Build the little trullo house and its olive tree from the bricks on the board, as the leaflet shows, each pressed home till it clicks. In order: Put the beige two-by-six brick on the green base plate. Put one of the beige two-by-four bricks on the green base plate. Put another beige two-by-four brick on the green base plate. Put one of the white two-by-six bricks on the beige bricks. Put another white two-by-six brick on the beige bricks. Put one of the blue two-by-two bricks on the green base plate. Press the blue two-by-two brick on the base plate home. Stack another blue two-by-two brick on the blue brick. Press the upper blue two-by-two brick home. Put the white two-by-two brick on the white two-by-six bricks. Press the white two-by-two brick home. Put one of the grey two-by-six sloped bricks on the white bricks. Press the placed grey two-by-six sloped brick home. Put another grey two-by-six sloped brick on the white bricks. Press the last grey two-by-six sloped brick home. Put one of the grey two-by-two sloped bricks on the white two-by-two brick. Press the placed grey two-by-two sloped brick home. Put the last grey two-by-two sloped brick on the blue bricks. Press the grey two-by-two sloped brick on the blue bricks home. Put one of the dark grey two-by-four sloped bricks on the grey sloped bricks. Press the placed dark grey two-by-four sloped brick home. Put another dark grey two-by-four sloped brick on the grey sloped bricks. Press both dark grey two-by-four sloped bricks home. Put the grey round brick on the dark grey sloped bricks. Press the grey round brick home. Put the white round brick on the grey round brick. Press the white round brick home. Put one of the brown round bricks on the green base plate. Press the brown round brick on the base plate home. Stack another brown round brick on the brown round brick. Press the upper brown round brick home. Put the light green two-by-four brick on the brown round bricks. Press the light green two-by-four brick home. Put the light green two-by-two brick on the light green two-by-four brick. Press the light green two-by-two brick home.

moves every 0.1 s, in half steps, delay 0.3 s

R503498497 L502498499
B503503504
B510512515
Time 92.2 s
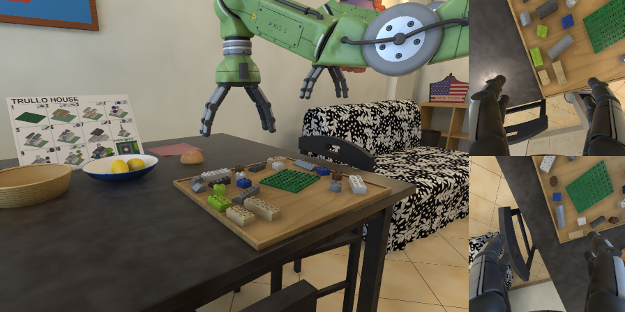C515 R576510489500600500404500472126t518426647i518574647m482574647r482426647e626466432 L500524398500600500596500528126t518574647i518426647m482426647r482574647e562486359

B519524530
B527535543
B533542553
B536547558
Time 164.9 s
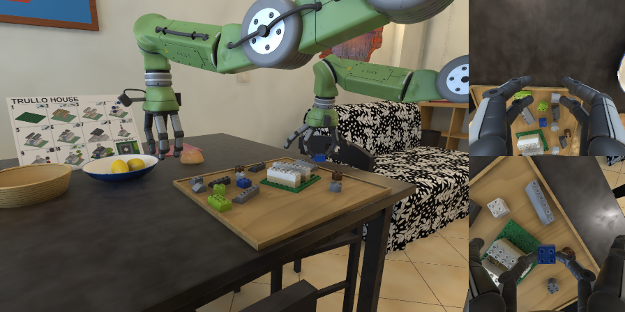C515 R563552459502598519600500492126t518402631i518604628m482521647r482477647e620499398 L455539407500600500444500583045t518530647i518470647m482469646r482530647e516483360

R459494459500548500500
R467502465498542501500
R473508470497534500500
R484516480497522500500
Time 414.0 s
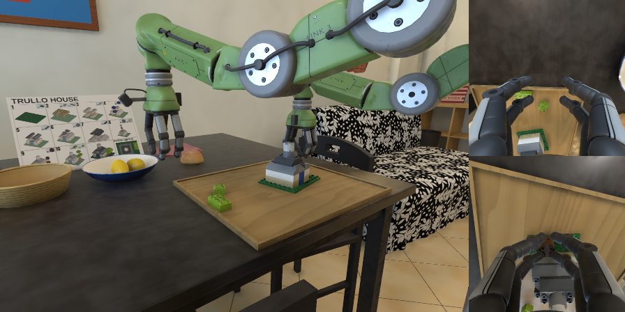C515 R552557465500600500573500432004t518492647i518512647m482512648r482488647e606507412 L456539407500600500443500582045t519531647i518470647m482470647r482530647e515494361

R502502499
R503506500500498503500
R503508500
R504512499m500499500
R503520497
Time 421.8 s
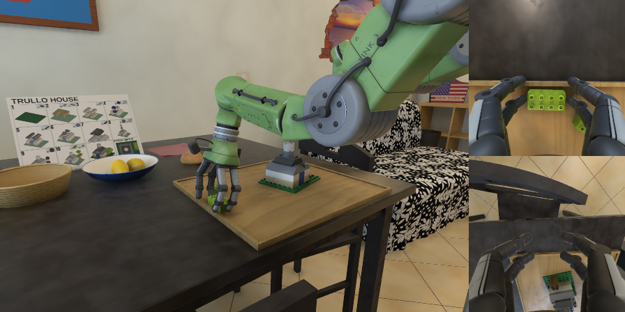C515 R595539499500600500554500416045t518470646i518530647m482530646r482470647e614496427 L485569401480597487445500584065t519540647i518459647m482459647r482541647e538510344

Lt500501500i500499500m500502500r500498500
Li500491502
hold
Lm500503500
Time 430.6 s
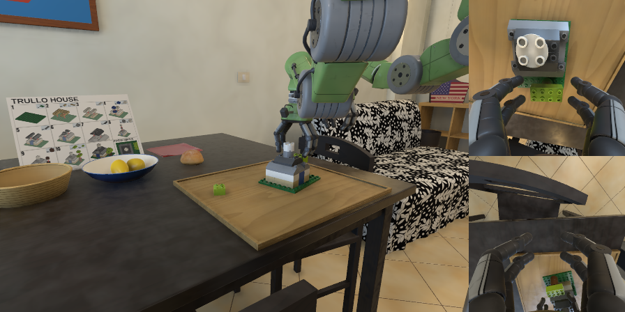C515 R595539499500600500554500416045t518470646i518530647m482530646r482470647e614496427 L546552459498600498426500567075t519546647i518455647m482455647r482545646e542506386

hold
hold
Lt500481500i500517500m500517500r500484500
Lt500479502i500512502m500512502r500489502
Lt500479502i500512502m500512502r500489502
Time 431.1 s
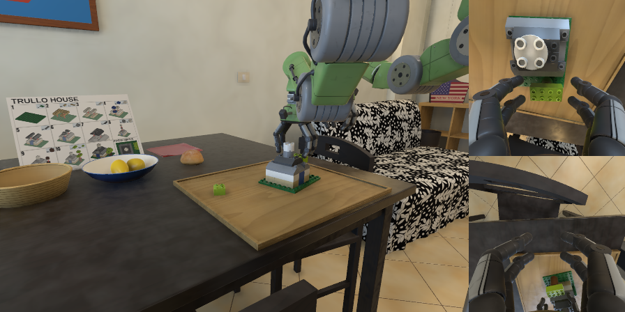C515 R595539500500600500554500416045t518470646i518530647m482530646r482470647e614496427 L546553459500600500426500567075t519546647i518455647m482455647r482545646e542507384

Lt500480500i500511502m500511502r500490502
Lt500482498i500513500m500513500r500488501
Li500514499m500514499r500487500
Li500515498m500515498r500486499
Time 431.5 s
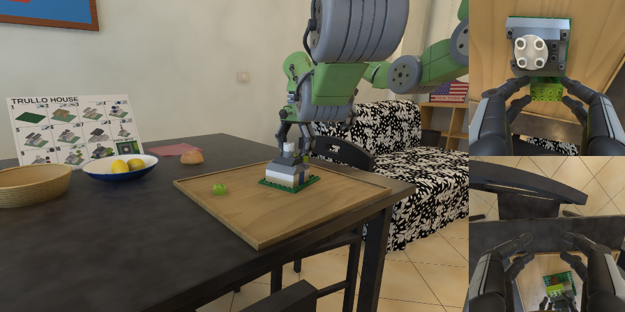C515 R595539499500600500554500416045t518470646i518530647m482530646r482470647e614496427 L546553459500600500426500567041t519524649i518467649m482467649r482534648e542507384

Li500514498m500514498r500485498
Lt500499500i500511498m500514497r500485497
Lm500508499r500485497
Lm500503499r500492498
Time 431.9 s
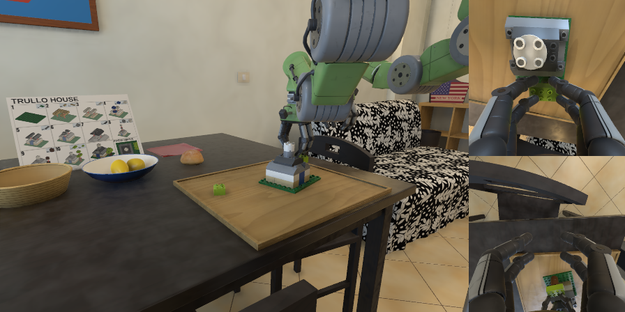C515 R595539499500600500554500416045t518470646i518530647m482530646r482470647e614496427 L546552459500600500426500567010t519509646i518483648m482483648r482520649e542507384

Lr500498500
Lr500501500
L502502496500502500500
L502506493r500501500
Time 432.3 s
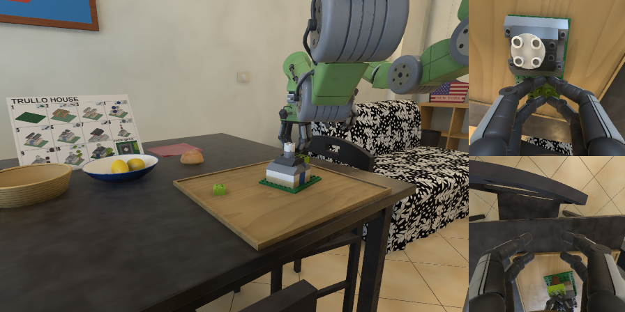C515 R595539499500600500554500416045t518470646i518530647m482530646r482470647e614496427 L546553459500600500426500567001t519508646i518491646m482492647r482506646e542507384

L502510493500502500500
L504512492500504500500
L502520490r500501501
L501528489
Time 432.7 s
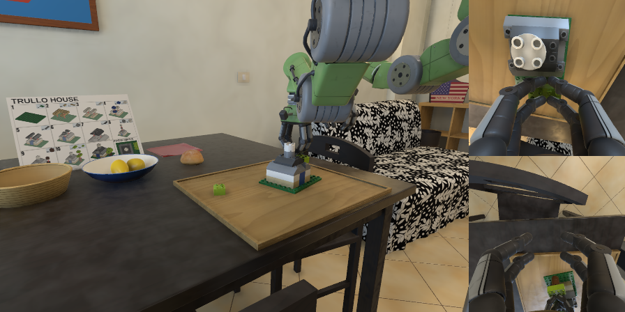C515 R595539500500600500554500416045t518470646i518530647m482530646r482470647e614496427 L546553459500600500427500568000t519508646i518492646m482492646r482508646e542508384

L500530490m500499501r500501502
L501534489m500498502r500501503
L503534487m500497503r500499502
Lr500498502
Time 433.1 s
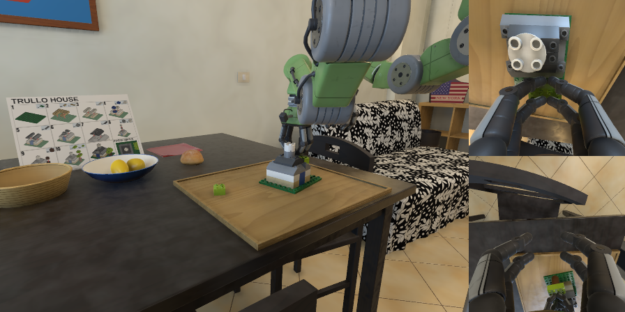C515 R595539499500600500554500416045t518470646i518530647m482530646r482470647e614496427 L546555459500600502428498569000t519508646i518492646m482493645r482507644e542509382

L503526487m500496504r500496502
L504518489m500494504r500495502
L504508492
L505498493
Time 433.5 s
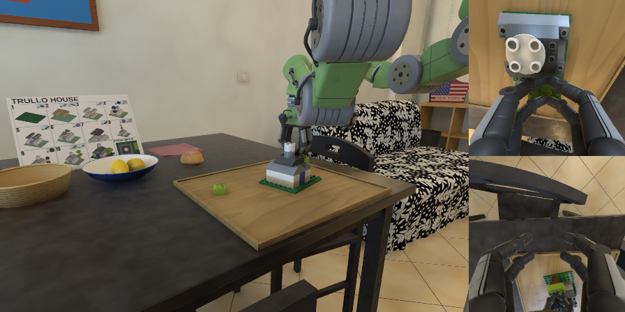C515 R595539499500600500554500416045t518470646i518530647m482530646r482470647e613496427 L546555459501600503428498569000t519508646i518492646m482494646r482506644e541509382

L503484495
L503470495m500500497r500505500
L500462497m500503497r500505500
L497466497
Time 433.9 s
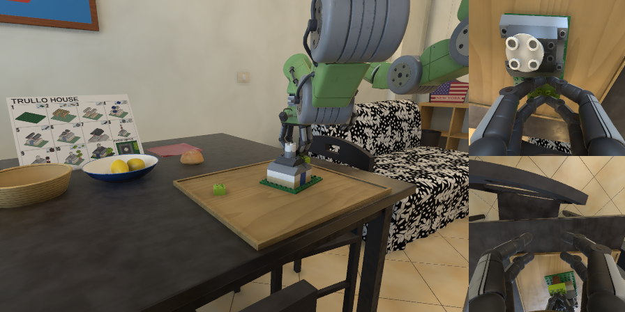C515 R595539500500600499554500416045t518470646i518530647m482530646r482470647e614496427 L547554459500600501428500569000t519508646i518492646m482490649r482504647e542508383

L497478497
L499486498
hold
hold
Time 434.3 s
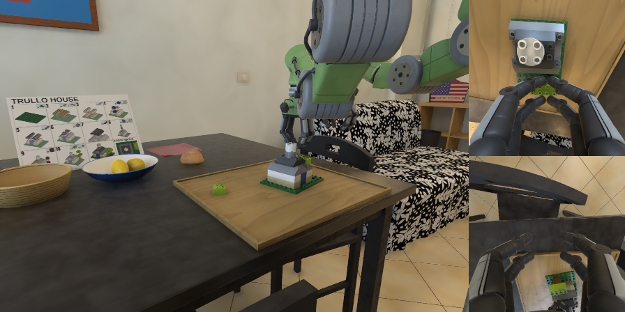C515 R595539499500600500554500416045t518470646i518530647m482530646r482470647e614496427 L547547458500600500428500569000t519508646i518492646m482492646r482508647e542505384

hold
L500488497t500506500i500494500m500494500r500506500
L499476496t500512500i500489500m500489500r500511500
L492464494500502500500t500516500i500484500m500484500r500516500
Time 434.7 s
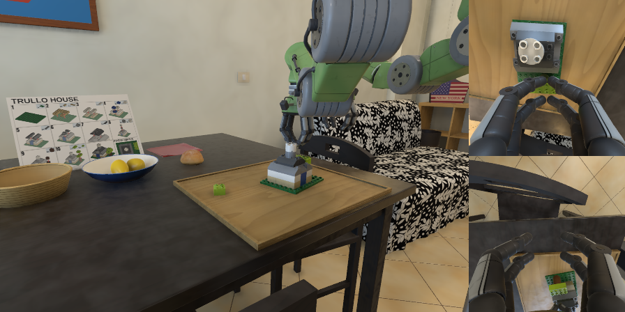C515 R595539500500600500554500416045t518470646i518530647m482530646r482470647e614496427 L547546458500600500428500569000t519508646i518492646m482492646r482508647e542505384

L480460488500506500500t500517500i500482500m500482500r500518500
L461464478500512500500t500512500
L444472466500518500500
L426482457500522500500
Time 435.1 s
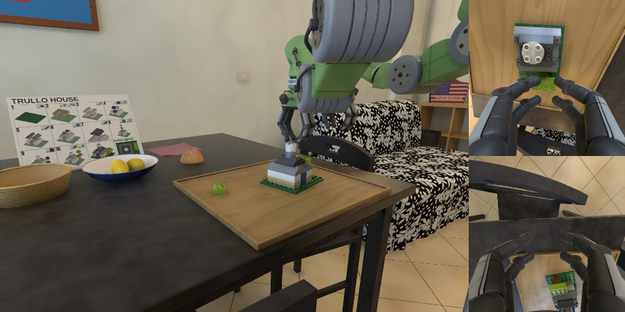C515 R595539500500600499554500416045t518470646i518530647m482530646r482470647e614496427 L545540457500600500429500571030t519524647i518478646m482478646r482522647e541502384

L418490453500526500500
L414498452498528501500
L414504452498528501500
L414510452498528501500
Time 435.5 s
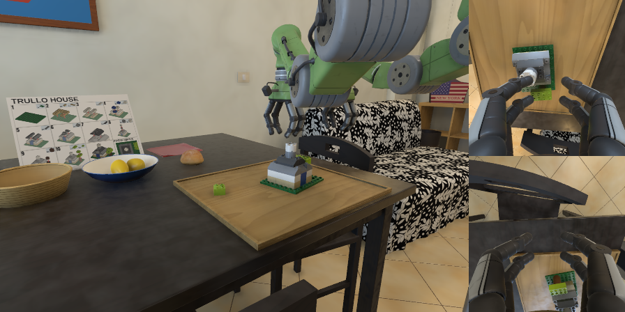C515 R595539499500600499554500416045t518470646i518530647m482530646r482470647e614496427 L533536451500600501439500579044t519530647i518470646m482470646r482530647e538500379

L414514452498526501500
L414518452498526501500
L415524453500526500500
L418530453500526500500
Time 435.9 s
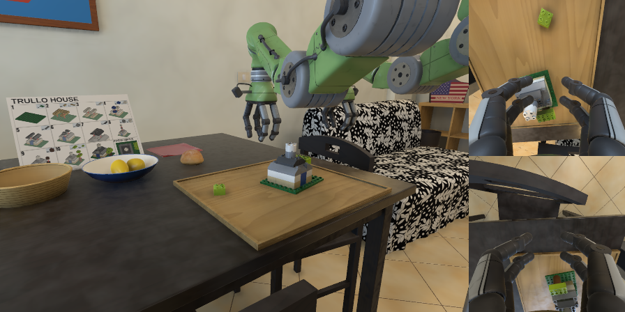C515 R595539499500600499554500416045t518470646i518530647m482530646r482470647e614496427 L515537441500600500456500590045t519530647i518470646m482470646r482530647e533499371

L419536455500526503500
L426542460500524503500
L436548462501520502500
L452550472501514502500
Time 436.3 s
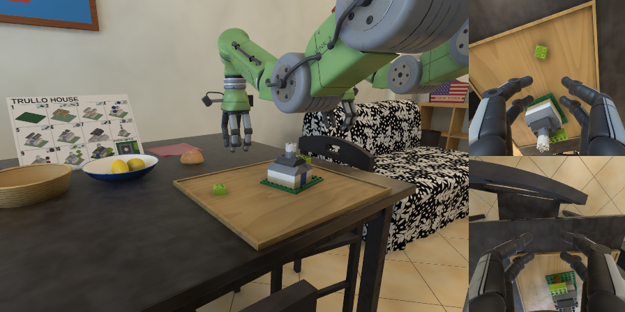C515 R595539499500600500554500416045t518470646i518530647m482530646r482470647e614496427 L497542432501600500474500597045t519530647i518470646m482470646r482530647e529501365

L468550480500510503500
L483542488498506501500
L492534494
L499522498
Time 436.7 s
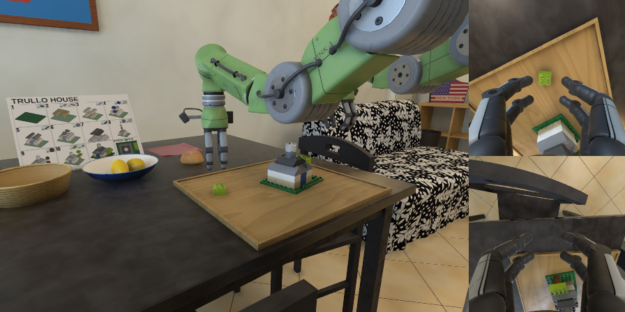C515 R595539499500600500554500416045t518470646i518530647m482530646r482470647e614496427 L484553426500600500488500599045t519530647i518470646m482470646r482530647e526504362

L502516499501500502500
L502508499
L500506497
hold
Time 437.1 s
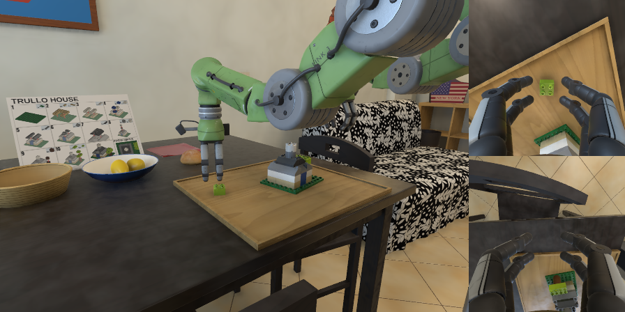C515 R595539499500600500554500416045t518470646i518530647m482530646r482470647e614496427 L483560425500600499490501599045t519530647i518470646m482470646r482530647e526507362

hold
L502500499
hold
hold
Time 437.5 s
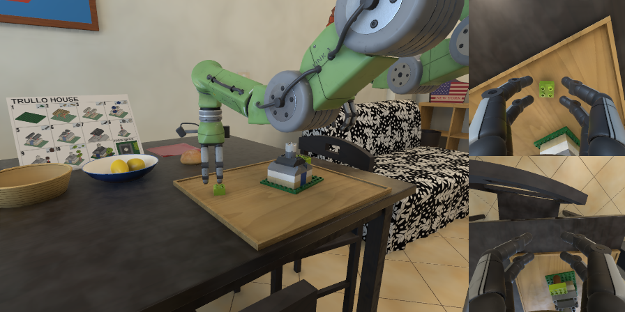C515 R595539499500600500554500416045t518470646i518530647m482530646r482470647e614496427 L483561424500600500490500599045t519530647i518470646m482470646r482530647e526508361

hold
L502508499
L502518499
L502524499
L502526499
L500526497
L500520497
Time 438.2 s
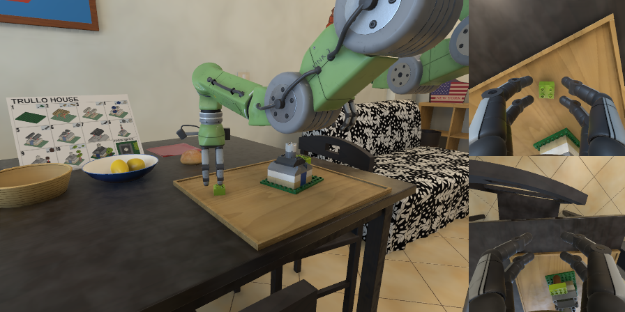C515 R595539499500600500554500416045t518470646i518530647m482530646r482470647e614496427 L483563424500600500489500599045t519530647i518470646m482470646r482530647e526508361

L500516497
L502510499
L502506499
hold
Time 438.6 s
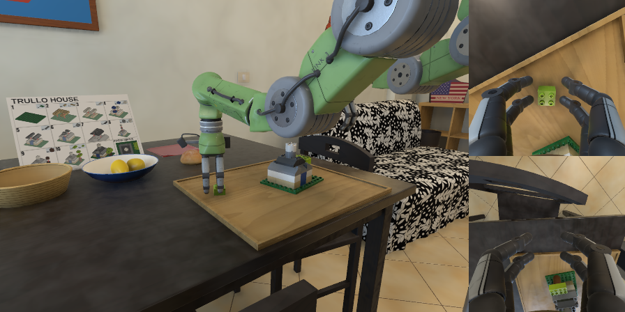C515 R595539499500600500554500416045t518470646i518530647m482530646r482470647e614496427 L483569424500600500490500599045t519530647i518470646m482470646r482530647e526510361

hold
hold
Lt500495500i500505500m500505500r500495500
Lt500490500i500510500m500510500
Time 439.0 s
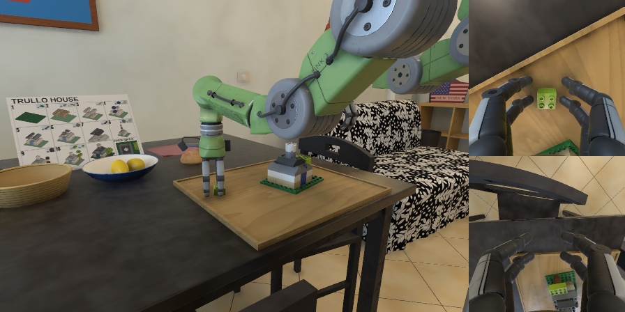C515 R595539499500600500554500416045t518470646i518530647m482530646r482470647e614496427 L483570424500600500490500599045t519530647i518470646m482470646r482530647e526511361

Lt500495500i500506500m500504500r500495500
Lt500495500i500504500m500504500r500495500
Li500503500m500503500r500495500
Lt500496499i500506499m500506499r500494499
Lt500485494i500521492m500521492r500480492
